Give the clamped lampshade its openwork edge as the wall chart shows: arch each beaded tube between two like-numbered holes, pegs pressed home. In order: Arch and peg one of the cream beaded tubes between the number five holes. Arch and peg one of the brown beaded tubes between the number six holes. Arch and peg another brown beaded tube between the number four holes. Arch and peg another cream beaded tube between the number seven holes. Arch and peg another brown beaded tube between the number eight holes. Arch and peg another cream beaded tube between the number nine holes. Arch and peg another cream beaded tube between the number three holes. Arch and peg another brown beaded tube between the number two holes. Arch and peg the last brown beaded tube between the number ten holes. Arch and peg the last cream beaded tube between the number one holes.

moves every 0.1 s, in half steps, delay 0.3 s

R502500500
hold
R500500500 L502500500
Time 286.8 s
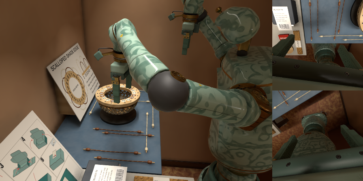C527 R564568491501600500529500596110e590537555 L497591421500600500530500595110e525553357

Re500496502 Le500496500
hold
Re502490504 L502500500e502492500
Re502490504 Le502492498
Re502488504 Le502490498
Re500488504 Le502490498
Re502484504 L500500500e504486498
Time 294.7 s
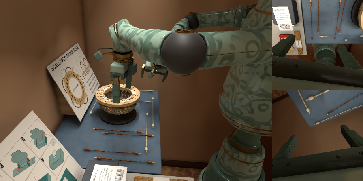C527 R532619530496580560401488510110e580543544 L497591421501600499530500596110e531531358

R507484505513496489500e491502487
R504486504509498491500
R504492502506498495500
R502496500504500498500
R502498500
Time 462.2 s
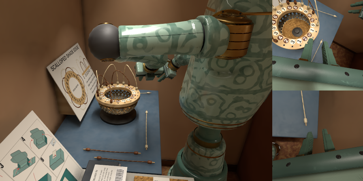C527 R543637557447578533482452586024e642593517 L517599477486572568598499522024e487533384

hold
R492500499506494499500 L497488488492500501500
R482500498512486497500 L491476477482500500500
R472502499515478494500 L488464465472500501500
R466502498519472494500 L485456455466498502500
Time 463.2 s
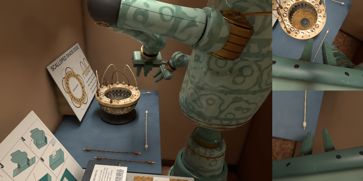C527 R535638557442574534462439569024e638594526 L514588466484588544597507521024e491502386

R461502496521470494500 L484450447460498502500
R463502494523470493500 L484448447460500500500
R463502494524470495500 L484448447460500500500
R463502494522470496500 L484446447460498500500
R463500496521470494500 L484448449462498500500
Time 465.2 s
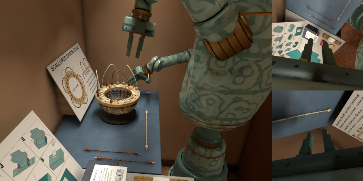C527 R495642552426565517440448439024e603585559 L504561438481595475597522512024e511472389

R465504494521470494500
R467502494523470493500
R467504494523470493500
R467504492521470494500
R465504492521470494500
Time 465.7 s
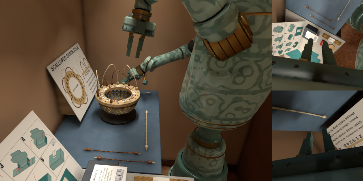C527 R485643551426566510459466415024e592581563 L504561438481595475597522512024e511472389

R465504494523470493500
R467506494521470494500
R467514494519472494500
R467524494518476496500
R475536497512486497500
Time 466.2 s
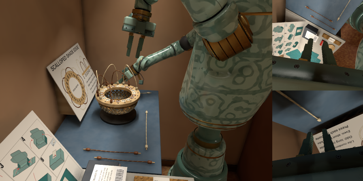C527 R475644550428569504484488402024e579575564 L504561438481595475597522512024e511472389

R484540498506494499500
R492524499502498500500
hold
hold
R502500500
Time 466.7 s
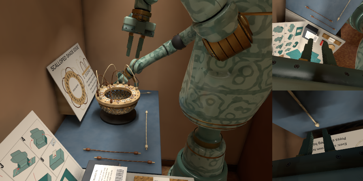C527 R468652549429571501499500400024e569576559 L504561438481595475597522512024e511472389

R498502500
R492506499
R484510500500502500500
R476516499500504500500
R470522497498504500500
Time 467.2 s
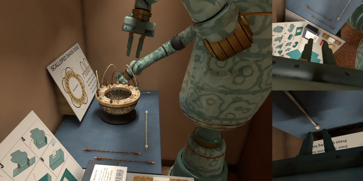C527 R467653549429571501498500400024e568576558 L504561438481595475597522512024e511472389

R472522497498504500500
R480522500
R488518499
R496512498500502500500
R500506500
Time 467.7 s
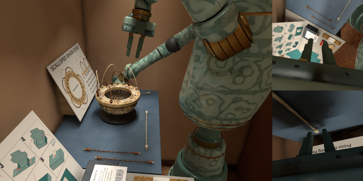C527 R460658549429571503496500400024e559577551 L504561438481595475597522512024e511472389

hold
hold
hold
hold
R502502500502500500476
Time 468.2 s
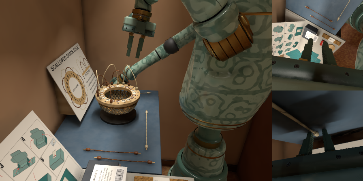C527 R460659549429570503495500400024e558578548 L504561438481595475597522512024e511472389

hold
hold
R502502500498500498500
R502500500
R502490500500500496500
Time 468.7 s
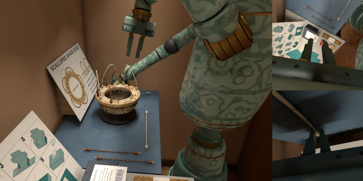C527 R460659549429570504495500400011e558579548 L504561438481595475597522512024e511472389

R502478498501500494500e504488516
R502462498499500490500e501476526
R504454498498500484500e495462531
R506446499499498476500e488450534
R508436497499498470500
